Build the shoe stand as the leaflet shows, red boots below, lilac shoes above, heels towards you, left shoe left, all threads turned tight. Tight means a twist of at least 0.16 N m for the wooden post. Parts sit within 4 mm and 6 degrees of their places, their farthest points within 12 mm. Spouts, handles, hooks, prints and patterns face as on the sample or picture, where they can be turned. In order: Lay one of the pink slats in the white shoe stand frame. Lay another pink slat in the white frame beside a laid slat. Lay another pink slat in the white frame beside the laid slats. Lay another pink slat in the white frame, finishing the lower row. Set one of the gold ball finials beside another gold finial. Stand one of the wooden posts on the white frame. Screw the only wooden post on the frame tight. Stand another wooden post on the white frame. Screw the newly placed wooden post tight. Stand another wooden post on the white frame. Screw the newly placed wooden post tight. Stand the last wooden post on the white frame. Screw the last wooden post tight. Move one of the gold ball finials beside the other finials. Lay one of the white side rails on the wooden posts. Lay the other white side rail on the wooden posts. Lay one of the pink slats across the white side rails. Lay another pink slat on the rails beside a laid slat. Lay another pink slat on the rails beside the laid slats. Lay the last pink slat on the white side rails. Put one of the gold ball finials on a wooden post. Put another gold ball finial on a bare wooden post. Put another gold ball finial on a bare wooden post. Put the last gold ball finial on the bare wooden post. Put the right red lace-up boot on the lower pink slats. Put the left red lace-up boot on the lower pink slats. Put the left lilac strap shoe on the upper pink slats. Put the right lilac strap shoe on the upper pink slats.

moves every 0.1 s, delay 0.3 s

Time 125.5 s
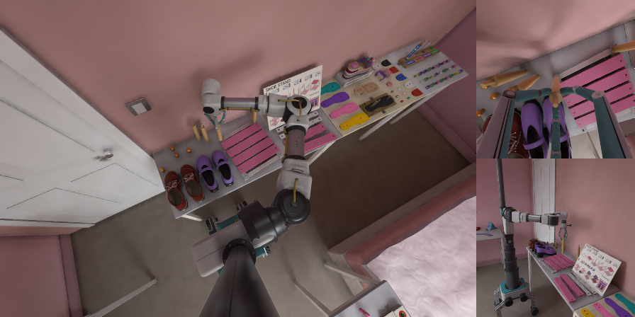C569 R472736390499600502591502459019t500484698i515508698m486509698e559660359

R497488493
R495492491
R493496489
R492498489
R493499490
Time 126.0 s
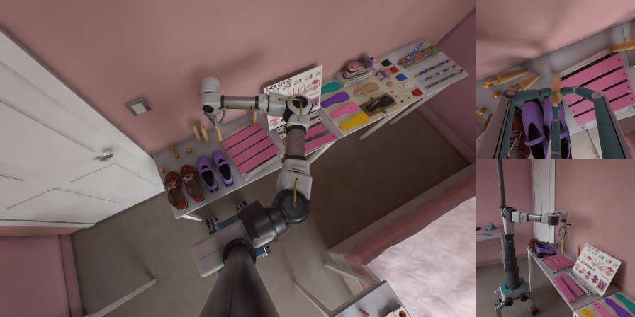C570 R472734389499600502591502459020t500484698i515508698m486509698e560659358

R495499492
R497500495
hold
Rm533481484
hold
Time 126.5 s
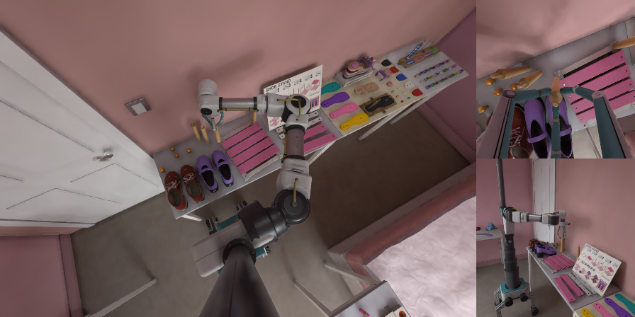C570 R469733385499600502591502459020t500484698i515508698m486509698e558659358

hold
R503499503501500501500
R507500507502500501500
R509500509502500501500e510498498
R509500509502500501500
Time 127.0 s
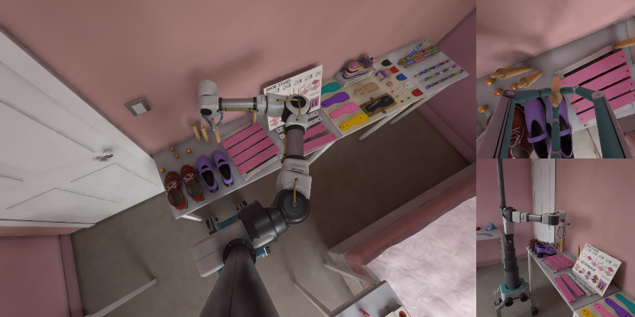C570 R469734385499600502591502459020t500484698i514508698m486508699e558659358

R506500506
R503501503
hold
hold
hold
